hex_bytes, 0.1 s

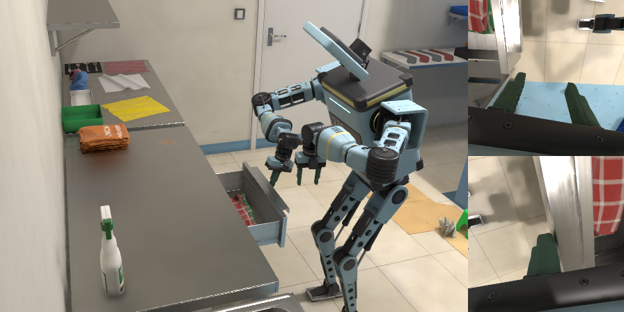R 203 1045 1757, -26 96 -8, -91 -28 -31, 0. L 317 912 1558, 0 100 -1, 99 0 14, 58. Base. Camera 1887, 2 46 89, 100 -3 0

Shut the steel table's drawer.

8068678207D17FB7FCFFE800800800800800800797800800800
